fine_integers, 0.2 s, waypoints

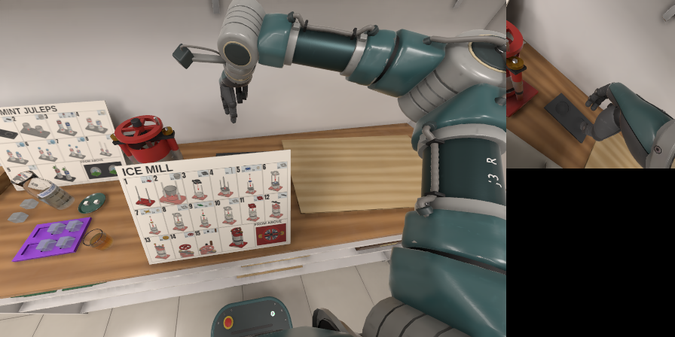R 572 -18 295, -1 1 -100, 99 14 -1, 32, tips 15 24 124, 23 71 126, 7 70 126, -10 40 66, -21 39 60. Base. Head -9 49. Camera 131 -14 556, 65 -10 -75, -15 -99 0
57166,-1824,29549,-20499,-23617,28,3196,1531,2363,12424,2343,7078,12566,655,7040,12550,-994,4016,6617,-2146,3902,5958,0,0,0,-1502,8492

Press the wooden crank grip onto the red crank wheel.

56921,-7435,28451,-22026,-22188,27,3304,1544,2328,12428,2342,7099,12569,653,7038,12557,-996,4019,6631,-2100,3879,5933,-3,14,0,-1505,8486
